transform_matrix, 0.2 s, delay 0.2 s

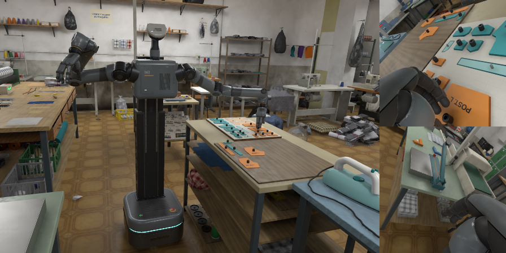R 332 -489 399, 0 0 -100, 82 -57 0, 96, tips 17 -13 122, 29 106 123, 6 107 125, -18 107 121. L 204 742 45, 0 -1 -100, -87 49 -1, 26, tips 17 -25 123, 25 -68 124, 6 -67 124, -13 -42 60. Base. Camera 1869 -411 583, -90 33 -28, 34 94 4
right matrix: 0.572 0.820 0.000 0.332 0.820 -0.572 0.002 -0.489 0.002 -0.001 -1.000 0.399; gripper: 0.096; thumb: 0.017 -0.013 0.122; index: 0.029 0.106 0.123; middle: 0.006 0.107 0.125; ring: -0.018 0.107 0.121
left matrix: -0.490 -0.872 0.004 0.204 -0.872 0.490 -0.011 0.742 0.008 -0.009 -1.000 0.045; gripper: 0.026; thumb: 0.017 -0.025 0.123; index: 0.025 -0.068 0.124; middle: 0.006 -0.067 0.124; ring: -0.013 -0.042 0.060
base: 0.000 0.000 0.000

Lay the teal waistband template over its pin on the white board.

right matrix: 0.572 0.820 0.001 0.331 0.820 -0.572 0.003 -0.490 0.002 -0.001 -1.000 0.399
left matrix: -0.490 -0.872 0.005 0.239 -0.872 0.490 -0.012 0.701 0.008 -0.010 -1.000 0.073; gripper: 0.027; index: 0.025 -0.069 0.124; middle: 0.006 -0.069 0.124; ring: -0.013 -0.041 0.066
